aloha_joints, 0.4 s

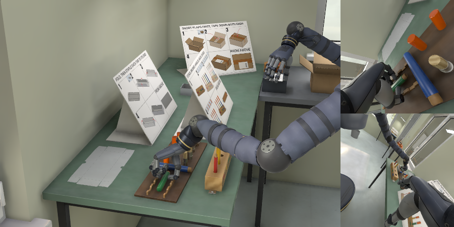R joints -4 59 22 121 108 -86 -46, 370 -301 1023, 6 20 -98, 28 94 21, 96, tips 15 -12 123, 21 106 124, 4 106 125, -13 107 122, -28 104 102. L joints 48 29 -57 75 14 -73 41, 656 266 812, -3 34 -94, -100 -10 0, 10, tips 18 -30 106, 17 -66 108, 7 -44 74, -10 -40 66, -22 -39 60. Torso joints 711. Base. Camera 175 1544 1618, 31 -87 -38, -94 -34 0
[0.835, 0.512, -1.001, 1.314, 0.247, -1.273, 0.722, 0.10, 0.018, -0.030, 0.106, 0.017, -0.066, 0.108, 0.007, -0.044, 0.074, -0.010, -0.040, 0.066, -0.022, -0.039, 0.060, -0.066, 1.032, 0.382, 2.118, 1.877, -1.509, -0.797, 1.00, 0.015, -0.012, 0.123, 0.021, 0.106, 0.124, 0.004, 0.106, 0.125, -0.013, 0.107, 0.122, -0.028, 0.104, 0.102, 0.711, 0.000, 0.000, 0.000]

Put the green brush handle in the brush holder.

[0.834, 0.511, -1.002, 1.312, 0.248, -1.274, 0.721, 0.04, 0.018, -0.033, 0.106, 0.018, -0.058, 0.108, 0.007, -0.044, 0.074, -0.010, -0.040, 0.066, -0.021, -0.039, 0.060, -0.065, 1.032, 0.383, 2.118, 1.878, -1.509, -0.797, 1.00, 0.015, -0.012, 0.123, 0.021, 0.106, 0.124, 0.004, 0.106, 0.125, -0.013, 0.107, 0.122, -0.028, 0.104, 0.102, 0.711, 0.000, 0.000, 0.000]
